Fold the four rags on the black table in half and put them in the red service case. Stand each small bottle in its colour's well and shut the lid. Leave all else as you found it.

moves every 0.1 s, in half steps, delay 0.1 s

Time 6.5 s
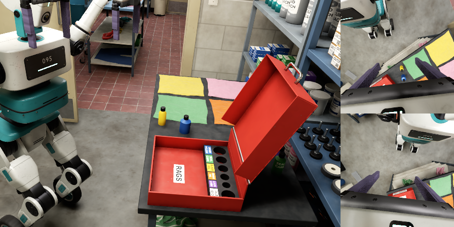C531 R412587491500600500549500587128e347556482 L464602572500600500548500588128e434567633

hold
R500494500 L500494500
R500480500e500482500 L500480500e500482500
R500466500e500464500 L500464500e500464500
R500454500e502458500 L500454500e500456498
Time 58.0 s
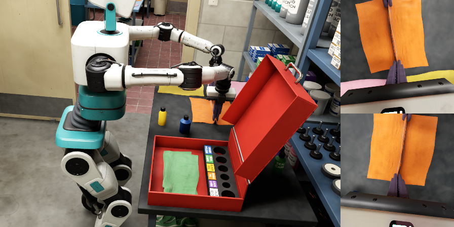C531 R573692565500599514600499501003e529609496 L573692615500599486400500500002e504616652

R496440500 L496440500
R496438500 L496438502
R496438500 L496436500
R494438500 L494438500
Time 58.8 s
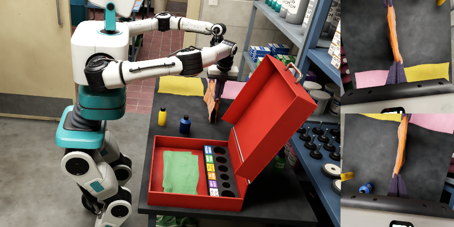C531 R570665565501599515600499501003e527595494 L570666615501599486400501500002e501604655

R458460498500500496500 L454460500500498496500e464474537
R452464500500498496500 L450462500500498496500
R450466500498498496500e485462479 L446464500500500496500
R448466500498498496500 L446466502500500496500
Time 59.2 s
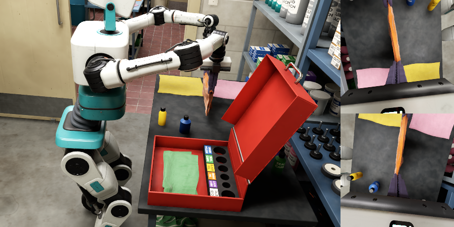C531 R561656565504599515600495501003e524588488 L561656615505599486400505499002e493599663

R448464502500498496500 L448466502500498496500
R450464500500498496500 L448466500500498496500
R450466500500500496500 L446464500500498496500
R448466500500500496500 L446464500500500496500
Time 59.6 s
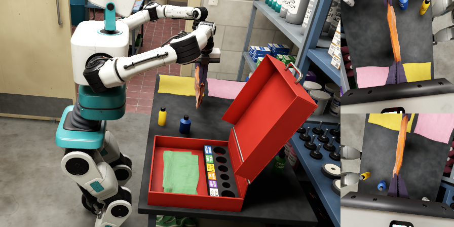C531 R550648565508599515600491502003e521580484 L549649615509599486400509498002e485596670

R450464500500498496500 L448466502500500496500
R456468500498498496500 L454468500500498496500
R460474500498498496500 L460474500
R470480501 L470480501500500498500
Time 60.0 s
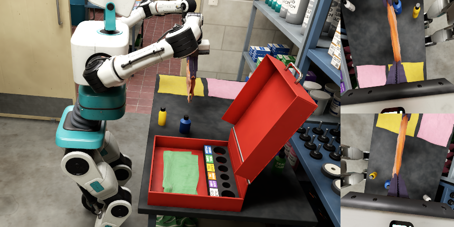C531 R539641565512598515599487503003e517574481 L537641615513598487401513497002e477595675

R480486499500500498500 L480486501
R490494500 L490494500
hold
L500500500
